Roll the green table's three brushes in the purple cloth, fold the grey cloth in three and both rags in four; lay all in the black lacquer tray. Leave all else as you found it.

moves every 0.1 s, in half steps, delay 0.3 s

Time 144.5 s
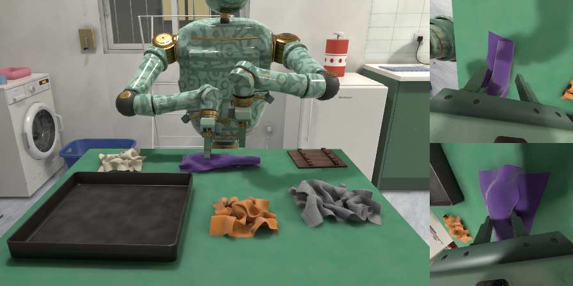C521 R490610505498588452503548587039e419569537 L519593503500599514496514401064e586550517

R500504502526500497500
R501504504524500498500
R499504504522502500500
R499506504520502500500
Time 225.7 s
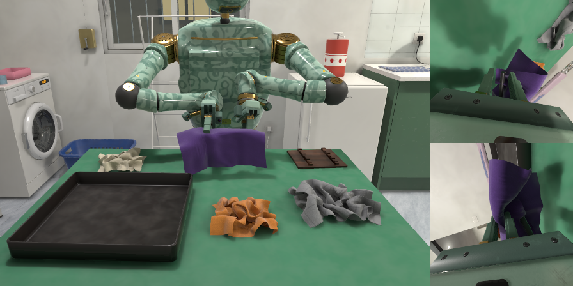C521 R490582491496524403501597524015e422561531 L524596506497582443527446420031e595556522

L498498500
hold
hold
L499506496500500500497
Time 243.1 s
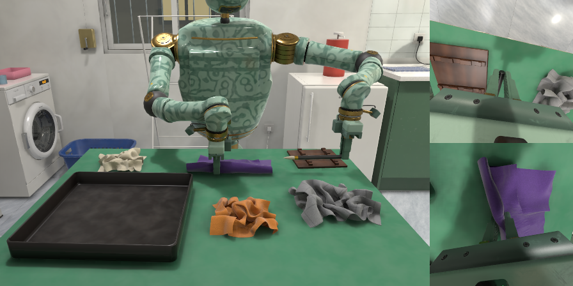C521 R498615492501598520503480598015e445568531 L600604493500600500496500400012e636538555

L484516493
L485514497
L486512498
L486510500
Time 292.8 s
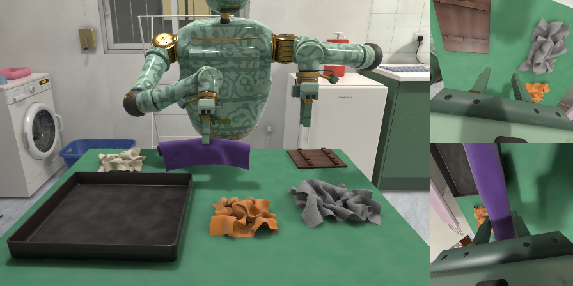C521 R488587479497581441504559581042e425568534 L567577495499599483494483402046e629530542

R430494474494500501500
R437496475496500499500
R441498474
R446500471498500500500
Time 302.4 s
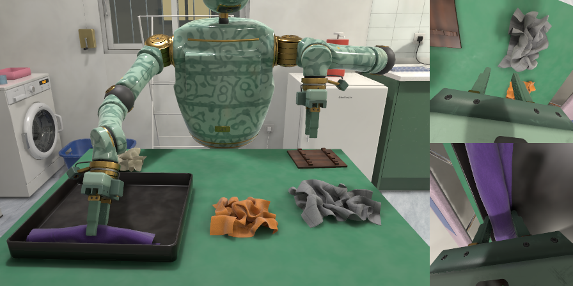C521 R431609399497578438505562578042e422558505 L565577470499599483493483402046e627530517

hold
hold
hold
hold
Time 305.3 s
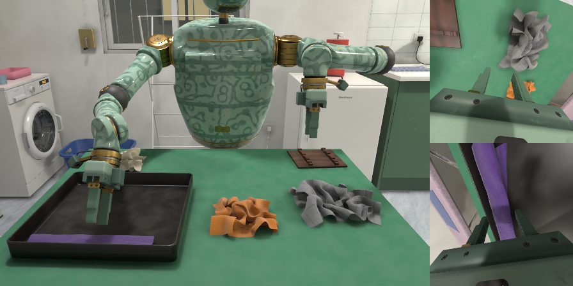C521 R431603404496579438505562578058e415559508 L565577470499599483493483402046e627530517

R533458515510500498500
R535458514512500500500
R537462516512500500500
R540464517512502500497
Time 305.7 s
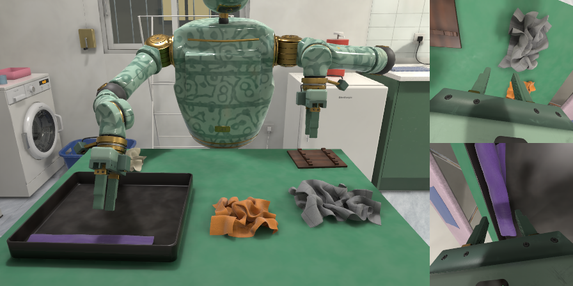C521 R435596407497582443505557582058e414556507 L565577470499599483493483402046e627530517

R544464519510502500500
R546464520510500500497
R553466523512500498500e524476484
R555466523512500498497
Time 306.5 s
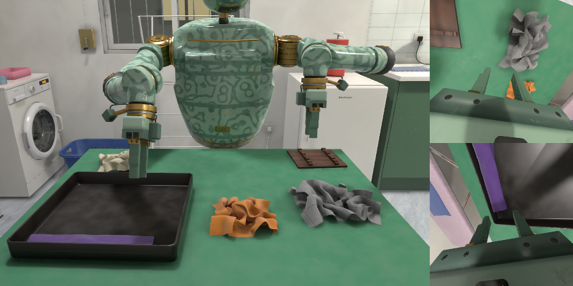C521 R455580415497590457506543590049e423548501 L565577470499599483493483402046e627530517

R511492506
hold
hold
hold
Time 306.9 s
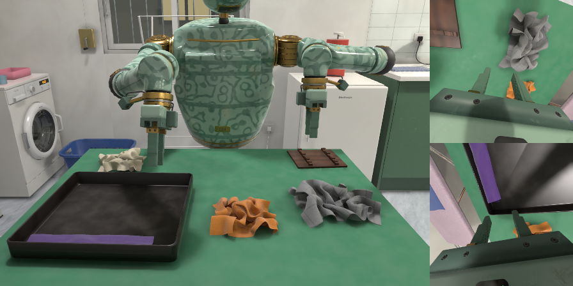C521 R464575419497593462506538592046e428544498 L565577470499599483493483402046e627530517

hold
B497501500
B485503500
B470506500
B459509499
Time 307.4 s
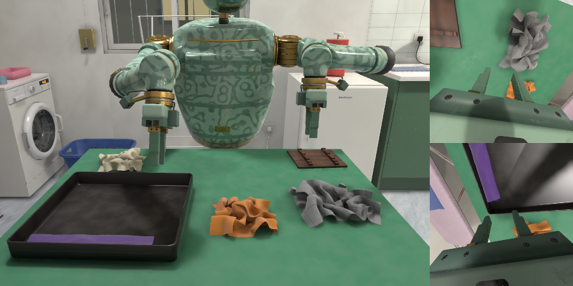C521 R464575419498593463506537592046e428544498 L565577470499599483493483402046e627530517

B457511497
B461509499
R499504496 B473506500
B488503501
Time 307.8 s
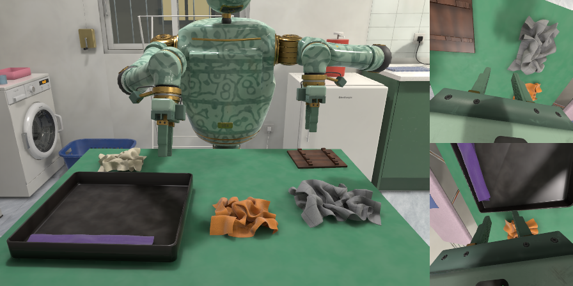C521 R468574433498593462506538592046e432544510 L569577485499599483493483402046e630530528

B498508501
B500519500
B500530500
B500539501
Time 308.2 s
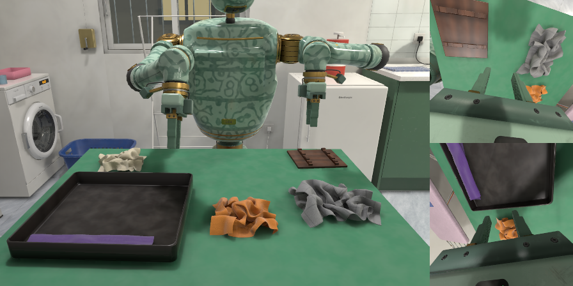C521 R471574442498593462506538592046e435544521 L572577494499598483493483402046e634530540

B500546501
B500548500
B501547500
B501543500
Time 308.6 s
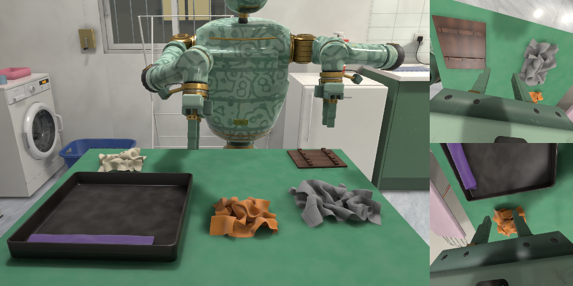C521 R486575441498593462506538592046e448544521 L587577493499599483493483402046e646530539

B500535500
B500525500
B500512500
hold
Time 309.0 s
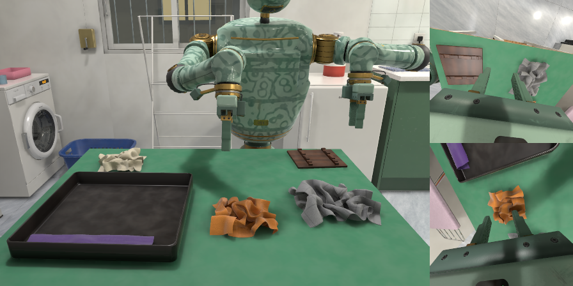C521 R506575439497593463506538592046e468544519 L607577491499599483493483402046e666530538

hold
hold
hold
hold
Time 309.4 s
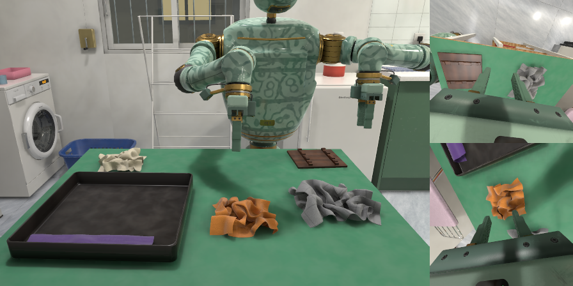C521 R510575439497593463506538592046e474544519 L611577491499599483493483402046e673530537

hold
hold
hold
R514502510502500500500 L496500489
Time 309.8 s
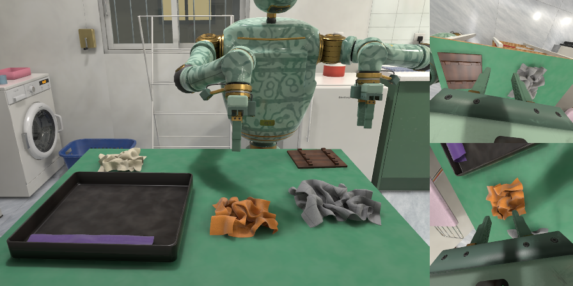C521 R510575439497593463506538592046e474544519 L611577491499599483493483402046e673530537

R527504518504500499500 L492502475
R536506522508500501500 L489506463
R544508529510500500500 L488506455502500500500
R553510533510500498500 L487506449
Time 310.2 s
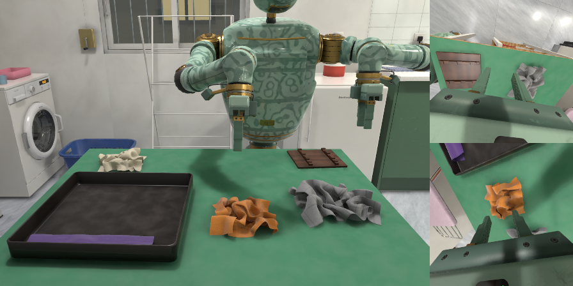C521 R512575440498593463506537593046e475545519 L610577489499599483493483402046e672530536

R557512535510500498500 L484506444
R561512536512500500500 L484508442500500500500
R561512536512500500500 L484508442
R559510536512500500500 L484506442
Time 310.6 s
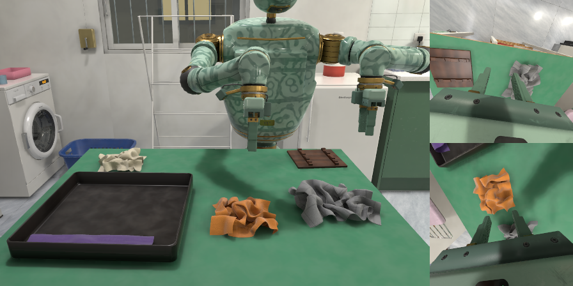C521 R522577446498595470507530595046e479545518 L608579478499599485493485401046e667532530

R557510537512500500500 L484506444500500500500
R553508533510500498500 L485506448
R546508529510500498500 L488506453
R536506522508500499500 L490504465
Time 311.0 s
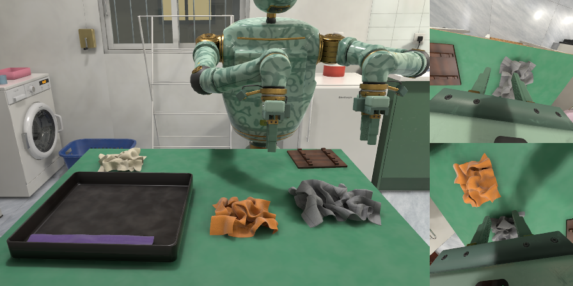C521 R536580454498598479507521598046e488545517 L604581465499599486493486401046e658533523

R527504518506500499500 L492502475
R514502512 L496500487
L499498496500500500500
L500498500
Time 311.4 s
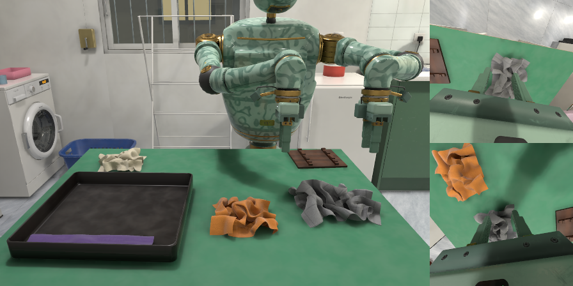C521 R545582460499599485507515599046e495545517 L601582456499599486493486401046e650535518

hold
R500498500500500500503
R502502502498506498500 L500504502500506500500
R504506501498514498500 L498508500502514500500
R504510499497518496500 L498510500502518498500
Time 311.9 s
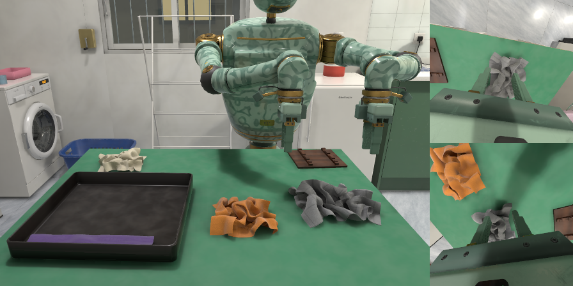C521 R546583461499599486507514599046e496545517 L601582454499599486493486401046e648535517

R506512499497522496500 L500514502504522497500
R506514501497524496500 L500516502504526497500
R508514501495526495500 L498516502504528497500
R508516501495530493500 L498518502504530497500
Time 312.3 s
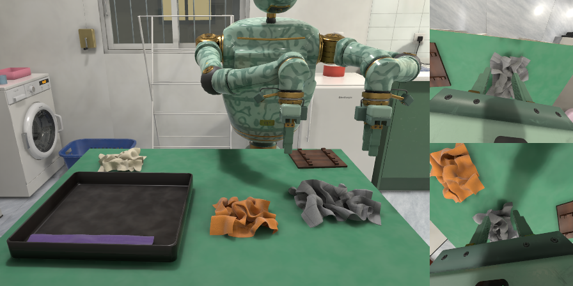C521 R547584460500599485516515598049e496546517 L601584454499599487484487402046e648536516

R508518499495532493500 L498520502506530497500
R510518498495532495500 L499522504506532497500
R510518500495534495500 L498522502504534499500
R510518500497536492500 L498522502504536499500
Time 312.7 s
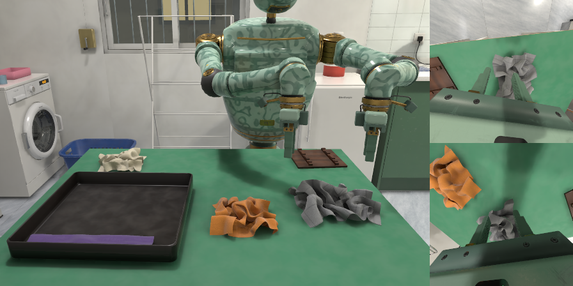C521 R549587460500598482536517592049e496548518 L601588455498600491464491407046e646539516

R508520501497534492500 L498522502504536497500
R508520499495534493500 L498522502504536497500
R508520499495536493503 L498524502504536497500
R508518501497534494500 L498522502504534497500
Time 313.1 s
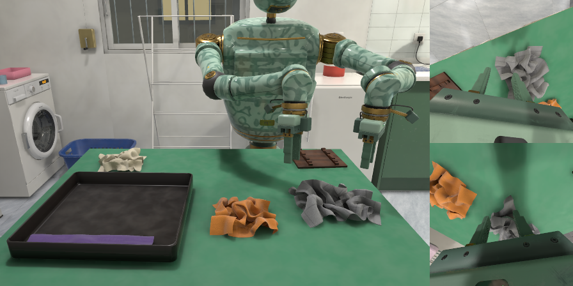C521 R551592460500598479560517579049e498550519 L601593455498600496441495420046e644542516

R506518501497532494500 L498520502502534498500
R506518501497530492500 L500520502502532498500
R504518499499530492500 L500520502500530500500
R504518499499530494500 L498518502500530500500
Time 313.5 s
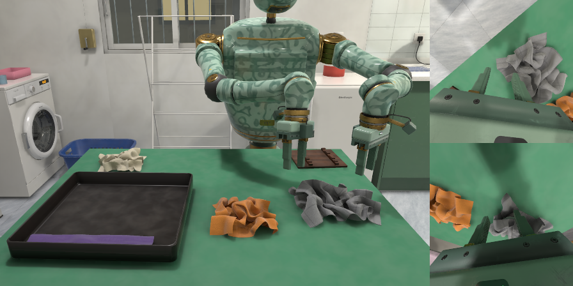C521 R553596459499597477579515559052e500552520 L600599455499600499421499439046e641545515

R504518501499530494500 L499518504500530500500
R504518501499530492500 L496520503500530500500
R504518499499532492500 L498520502500532500500
R504520499499532492500 L498520502498532500500
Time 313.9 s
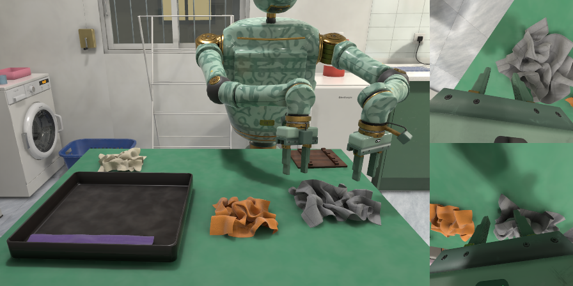C521 R554601459498597476592511539052e501554521 L600603455500600500408500460046e640548516

R502520502499530492500 L498520502498532500500
R502518502499526492500 L498518502500530500500
R500516500499524494500 L498514502500524500500
R502514502499520496500 L500512502500520500500
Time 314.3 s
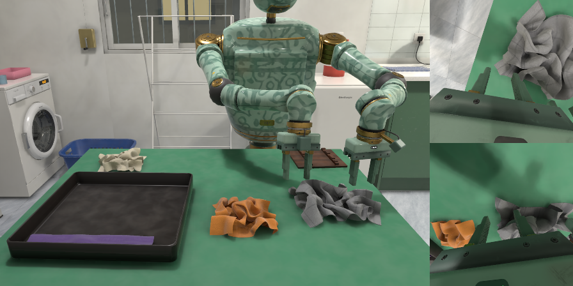C521 R555605459498597476599506516052e503556522 L600608456500600500401500483046e639552516

R502508502499516496500 L498510502500516500500
R500504502
L498500500
R500498500
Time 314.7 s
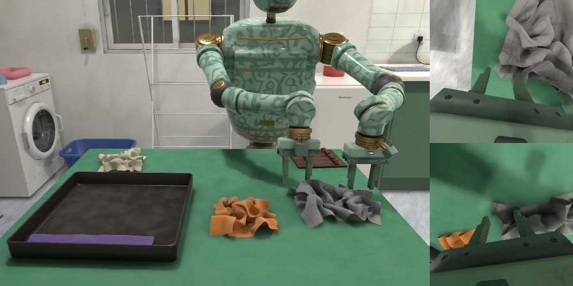C521 R555609459498597476600501497052e504558523 L600612456500600500400500503046e638554517

hold
L500500502
R500506500 L500506502
R498516500 L502512500
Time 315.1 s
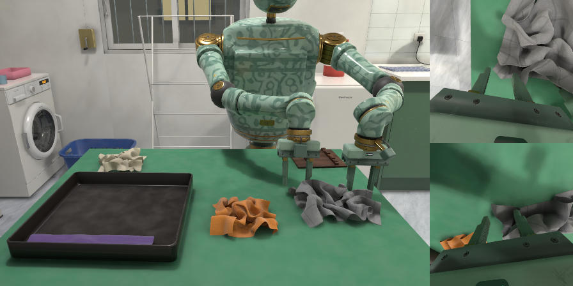C521 R555610459498597476600500493052e504558523 L599612456500600500400500506046e638554517

R498522500 L500516500
R496522499 L500518500
R498518500 L500516500
R498514500 L500510500
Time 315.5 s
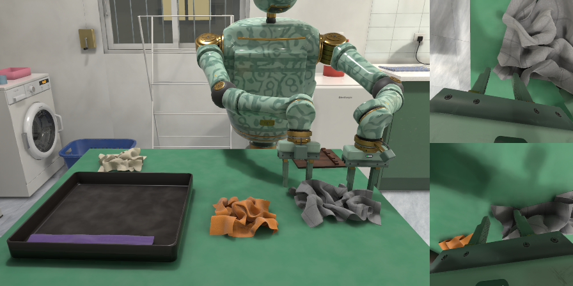C521 R555612458499597476600500494052e505559523 L600614456500600500400500506046e638555517

R498508500
L500506500
hold
R498506498500502502492 L500506500500502500494
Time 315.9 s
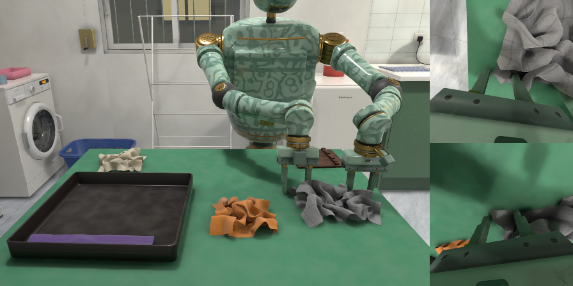C521 R555615458499597476600500494052e505560524 L600617456500600500400500506046e637556517

hold
L500506502500500498500
R498506498500500502500
hold
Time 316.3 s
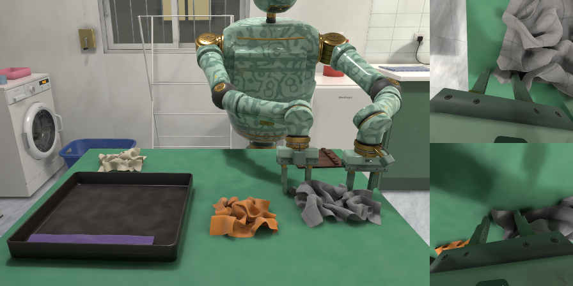C521 R555615458499597475600499493052e505560524 L600617456499600500400499507046e637557517

hold
R496506501500500502491 L504506501502500498492
hold
L506506499500500498500
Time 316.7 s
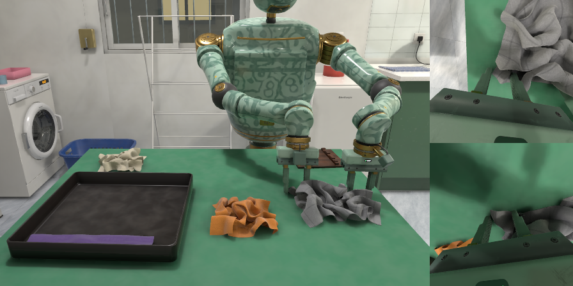C521 R555616458499597476600499494044e505560524 L599617456499600499400499507040e637557517

R496506499500500502490 L506506499500500498490
hold
hold
hold
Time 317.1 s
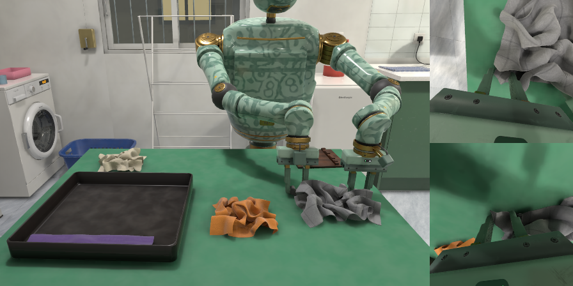C521 R555616458499597475600499494036e505560524 L599617456499600500400499507033e637557517

R496506499500502502490 L506506501500500498492
hold
hold
R494506499
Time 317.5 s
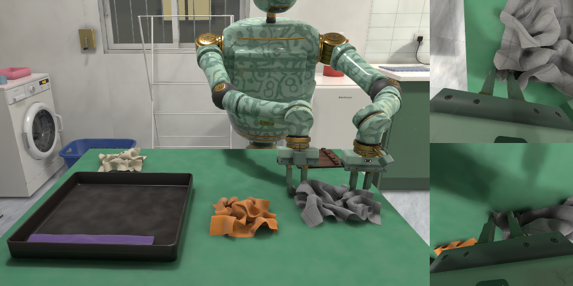C521 R555616458500597476600499494018e505560524 L599617456499600500400499507017e637557517

R494506499500500502492 L506506501502498498492
hold
hold
hold
R494506499501500504495 L504506501500500498493
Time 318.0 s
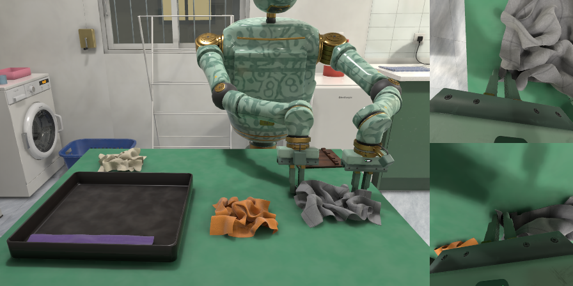C521 R555616458500597476600499493011e505560524 L599617456499600500400499507014e637557517

R494506499501500504495
L504506501500500498494
L504506501502500498494
L504506501502500498494
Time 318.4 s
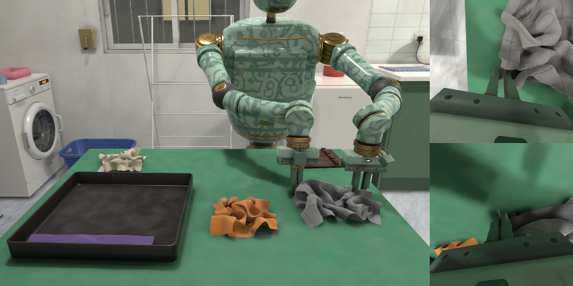C521 R555616458499597476600499494003e506560524 L599617456499600499400499506012e637557517

hold
hold
hold
hold
hold
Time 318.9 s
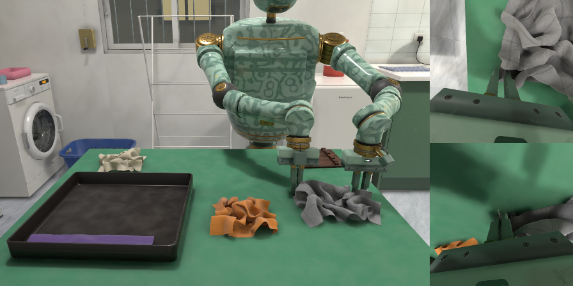C521 R555616458499597476600500494003e506560524 L599617456499600500400499507012e637557517

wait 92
R494496501 L505496503
R493488505 L505486505
R495476509 L503474506
R496468511 L502468510
R496464511 L502464510
R494462513e478490492 L502462510
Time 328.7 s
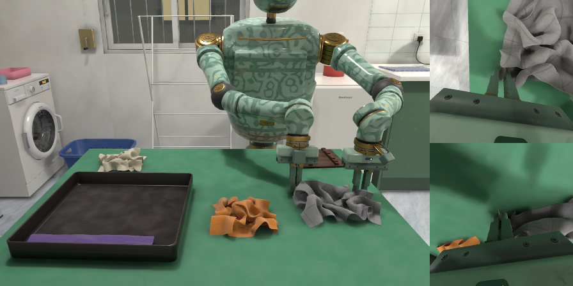C521 R554614459498597476600500493003e504560524 L600615456500600500400500506011e638556517

R493456516502500500500e476488492 L500456514
R487452519504500499500 L499450518
R484444523506500499500 L500442520
R478440526508500501500 L498440525
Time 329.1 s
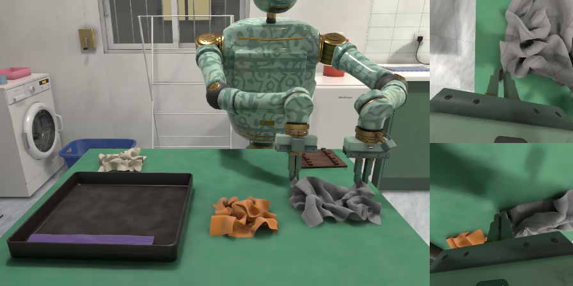C521 R553606461498597476600500493003e500559523 L600607458500600500400500506011e641553517

R478440526510500500500 L496440525
R480442524510500500500 L498444525
R481450522510500500500 L498452521
R487464517508500501500 L499464516
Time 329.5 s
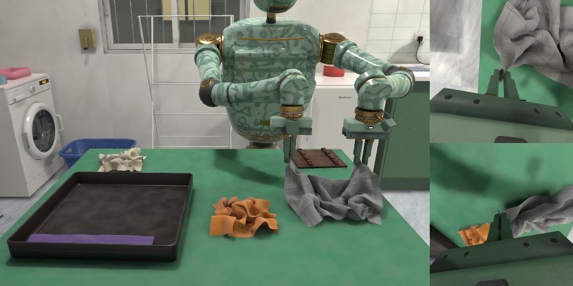C521 R549594466499598480600500494003e494557521 L600594463500600499400500507011e646547518

R492480510 L499480508
L501494504
hold
hold
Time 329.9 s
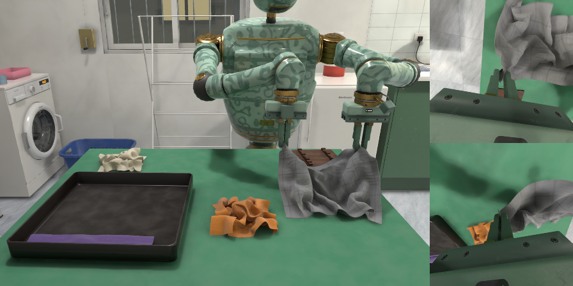C521 R546584470499599485600500494003e490551519 L600585467500600500400500507011e649541518

hold
hold
hold
hold
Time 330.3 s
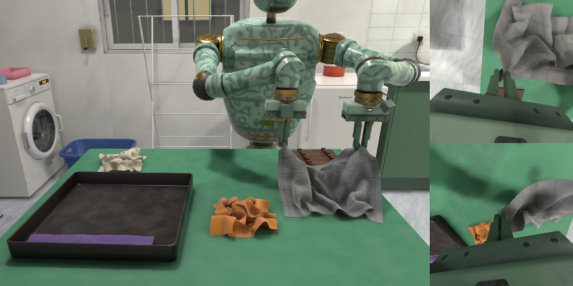C521 R546584471499599486600500494003e490550519 L600585467500600500400500507011e649540518

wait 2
R494482503 L497482505
R487464508502502500500 L497464507
R482450511504500499500 L496448511
R478444512506500499500 L496442513
R478436514506500499500 L497438515
R474432515506500501500 L495434515
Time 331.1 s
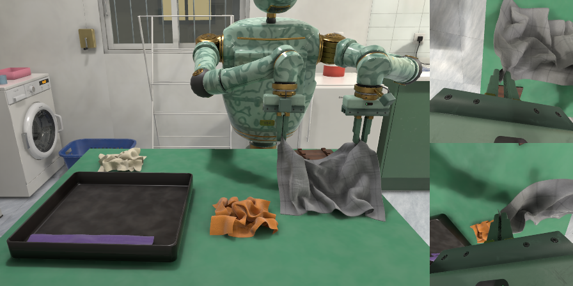C521 R544579472499599487600500493003e488548518 L599580468500600500400500506011e650538518

R474434517506500501500 L493434516
R473440517506500499500 L493440516
R472442515506502499500 L490442514
R474442515506500499500 L488444514
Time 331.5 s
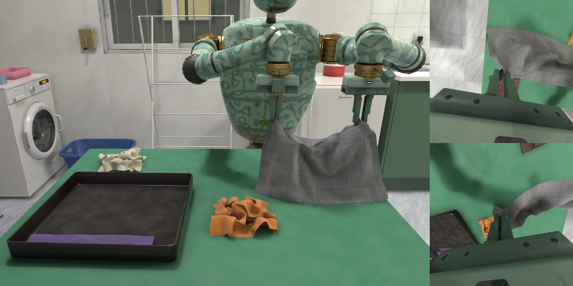C521 R539565475499600491600500494003e482536516 L598566471500600500400500506011e650529518

R473444517506500501500e473434509 L487444517
R471442517e470430513 L483442517
R471444519504500499500e476444512 L479444518
R471446519506500499500e474448517 L477446518
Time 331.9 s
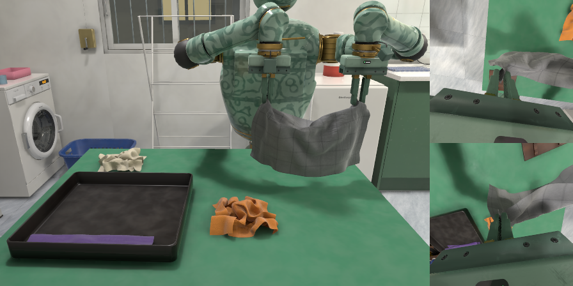C521 R533552478500600495600500494003e476524516 L596553474500600500400500506011e650520517

R468452516506500499500e475448519 L477452518
R466458516 L474458517
R466466516502500500500 L472466515
R464474512 L470474513
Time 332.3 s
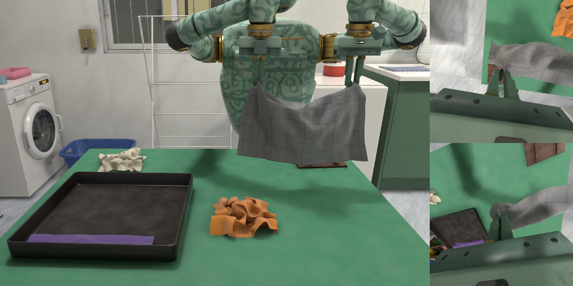C521 R527541482500600498600500493003e470511520 L591541478500600500400500507011e647510518

R457482512502500502500 L464484512
R453488512e462480525 L459490511
R448492513 L453492512
R443492512 L447492511
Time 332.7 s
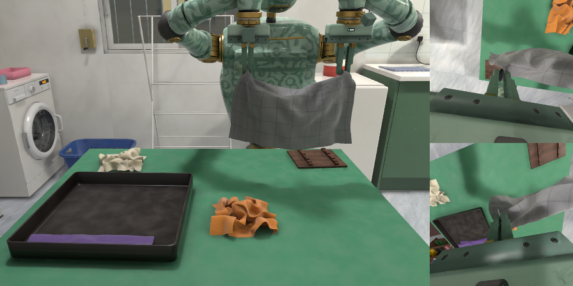C521 R519534485500600499600500494003e463504524 L585535481500600500400500507011e643503518

R445492510 L445490510
R449494511e464488527 L449494511
R457496510 L459496509
R468496506 L471496507
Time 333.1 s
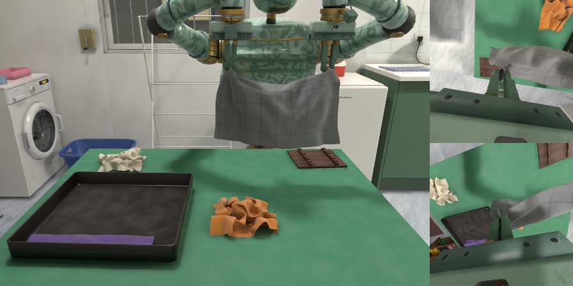C521 R507532487500600499600500494003e454501529 L574533483500600500400500507011e635501516

R484498503 L484498503
hold
hold
R500498502
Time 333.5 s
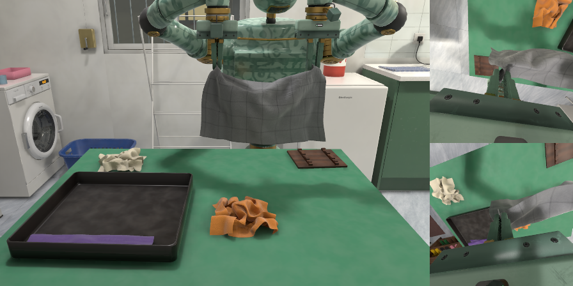C521 R498532489500600500600500494003e447500534 L566532484500600500400500507011e628499514

hold
hold
hold
hold
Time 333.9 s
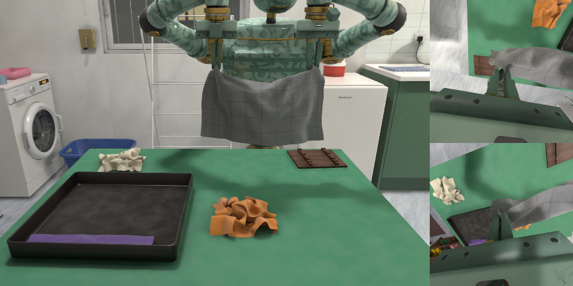C521 R498531489500600500600500494003e447500534 L566532484500600500400500507011e628499514

hold
hold
hold
hold
